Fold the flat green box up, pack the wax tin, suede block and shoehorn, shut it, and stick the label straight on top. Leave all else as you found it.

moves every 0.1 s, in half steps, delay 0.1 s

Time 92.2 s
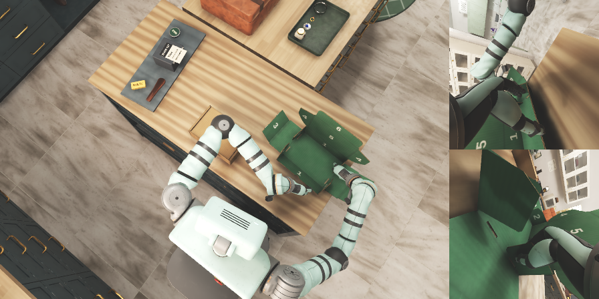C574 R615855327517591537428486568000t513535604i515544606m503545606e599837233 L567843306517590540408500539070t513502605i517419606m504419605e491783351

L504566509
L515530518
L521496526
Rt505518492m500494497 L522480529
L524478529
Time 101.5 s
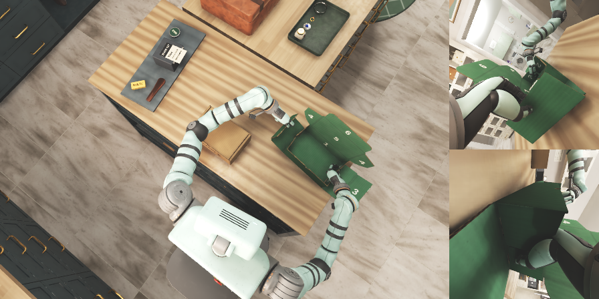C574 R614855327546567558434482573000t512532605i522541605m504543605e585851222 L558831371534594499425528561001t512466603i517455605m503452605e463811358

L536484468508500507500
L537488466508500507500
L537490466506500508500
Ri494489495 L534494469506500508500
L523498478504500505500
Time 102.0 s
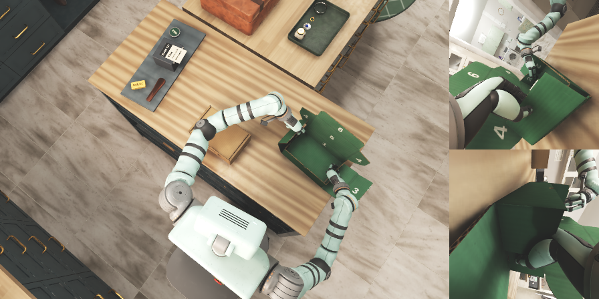C574 R613856327545568558434483573000t512532605i521542605m503544605e585851222 L568827361525597507423515562001t512467603i517454605m503452605e474804357

L512498488
L507500492
L502502499t502493498i500505498
L484504514t501498499i500502499m500501499
L467508528497502499500t500501500i500499500m500499500
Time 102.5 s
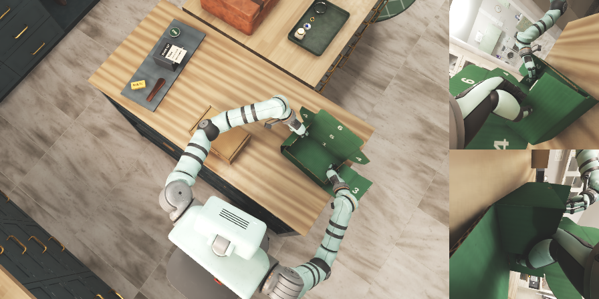C574 R613856327545568557434483573000t511533604i518542606m503544605e585851223 L569828361524597508423514562001t512467603i517454605m503452605e474805357

L461512535497504497500t500502500m500499500
L459512536t500502500i500498500m500498500
L459510536499502498500t500502500i500497500m500497500
L459502536497504497500t500502500
L467478528495502494500t501507501i500493500m500494500
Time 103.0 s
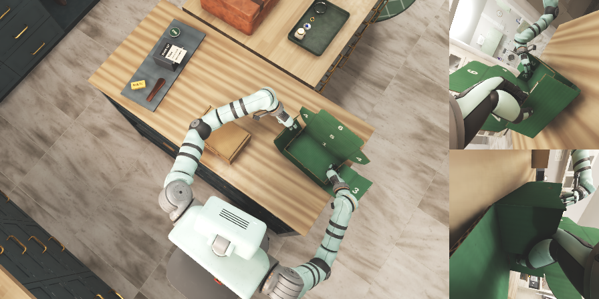C574 R613856327545568557434483573000t511533604i518542606m503544605e585851222 L557831371527596504426518564007t512470603i517451605m503448605e465807359

Rt503519492m500493496 L471458524491500491500t501505501i500495500m500497500
L466468531488500488500t501510501i500491501m500493500
L459492541487500486500t500504501i500496501m500498500
L462522537490500487500t500509500i500492500m500493500
L474546525491500489500t500510500i500490500m500491500e484528494
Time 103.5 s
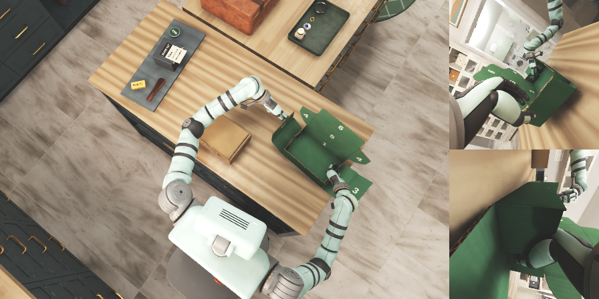C574 R613856327545568557434483573000t510533604i518542606m502544605e585851222 L548826380537593495428532562023t512478604i517443605m503442605e459808360

L488562512492500493500
L498570501496500495500
Rt503518493 L503572497496500495500
L503566497496500495500
L501538497
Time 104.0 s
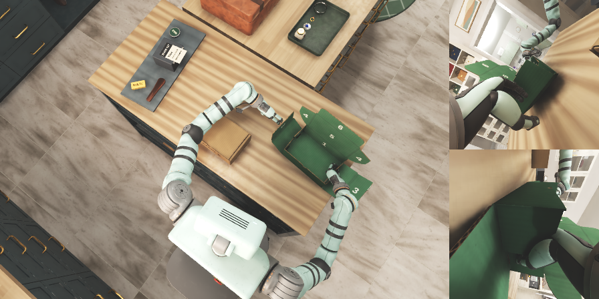C574 R613856327545568557434483573000t510533604i518542606m502544605e585851222 L546844382544589489431541560042t512488604i517433605m503433605e458818356

L501512497t500501500
hold
hold
hold
L502496499e497484508
Rt502517493 Le492472512
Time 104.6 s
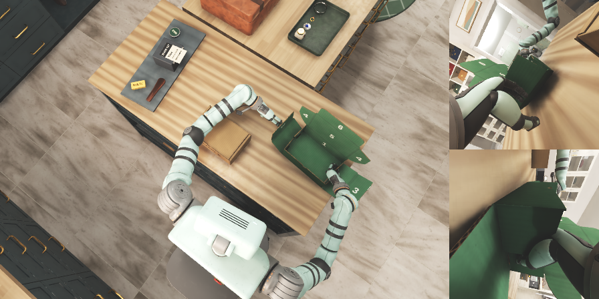C574 R613856327545568557434483573000t510533604i518542606m502544605e585851222 L546848382544589489431541559043t512488604i517433605m503433605e458820355

Le492470512
Le494474511
hold
hold
hold
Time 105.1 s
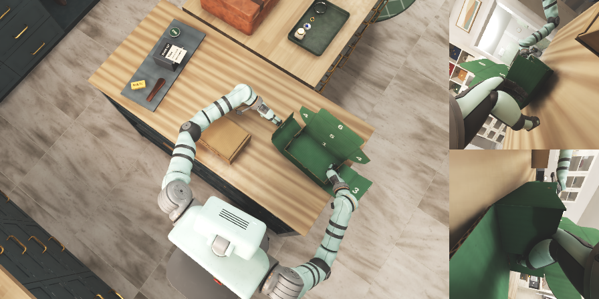C574 R613856327545568557434483573000t510533604i518542606m502544605e585851222 L546848382544589489431541559043t512488604i517433605m503433605e456814358

Rt503521491i498486493m502492496 L517498484500502500500t500504500i500496500m500496500
Rt505531483i497479488m502488493 L531498471499502498500t500503500i500497500m500497500e520518491
Rt505532482 L535488466496500495500t500505500i500495500m500495500
Rm501487492 L537478466492500493500m501495500
Rm500486491 L535474466491500489500
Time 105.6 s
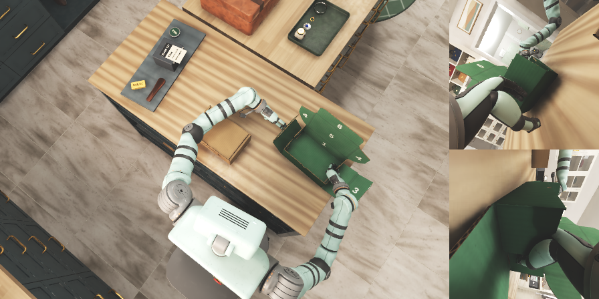C574 R613856327546568557434483573000t510534604i518542605m505544605e585851223 L551847377546588487432544559049t512492604i517430605m503430605e458816357

L537476466491500489500t501501500i501497500m500499500
Rm502488493 L539480465490500487500m500501500
R504510498505498496500 L538486463490500487500t500498500i501500500m500503500
L538492463491500489500t500495500i500502500m500501500
Rm503489494 L540496462494500492500t500490500i500505500m500502500
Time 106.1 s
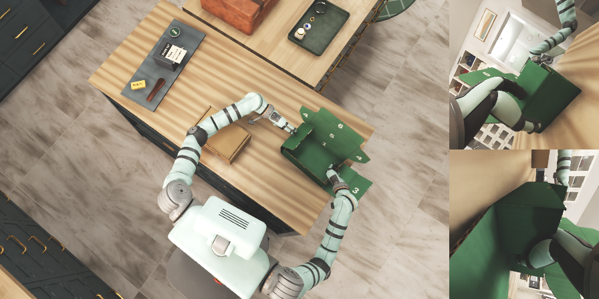C574 R613856327546568557434483573000t509534604i518542605m501544605e585851222 L562841366556580478439557554051t513493604i518429605m504429605e464821353

L542500461496500495500t500499500i500499500m500501500
L540502462t500503500i500498500
L526506475503500503500i500497500
L512510488509500509500t500501500m500501500e507486506
L506514493514500516500
